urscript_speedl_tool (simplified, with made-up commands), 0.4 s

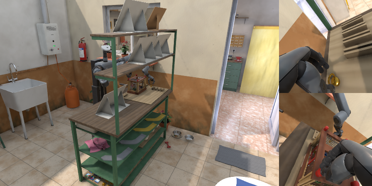R -154 709 2449, 0 100 0, 69 0 72, 0, tips 17 43 121, 24 54 125, 6 53 122, -13 42 61. L 185 887 2713, 0 100 0, -100 0 1, 40, tips 17 -18 124, 26 -75 124, 6 -75 124, -13 -41 66. Base. Camera 1857, 0 36 93, 100 0 0

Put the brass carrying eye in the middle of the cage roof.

right: speedl(in_tool([-0.023, -0.029, -0.066, 0.00, 0.00, 0.00]), a=5)
right: rq_move(178)
right: set_thumb([-0.002, -0.017, 0.002])
right: set_index([0.003, 0.012, 0.000])
right: set_middle([0.000, 0.011, 0.000])
right: set_ring([0.000, -0.006, 0.006])
left: speedl(in_tool([0.001, 0.000, 0.080, 0.00, 0.00, 0.00]), a=5)
left: rq_move(168)
left: set_thumb([0.000, -0.016, 0.000])
left: set_index([-0.002, 0.011, 0.000])
left: set_middle([0.000, 0.015, 0.000])
left: set_ring([0.000, 0.000, 0.000])
set_base([0.000, 0.000, 0.000])
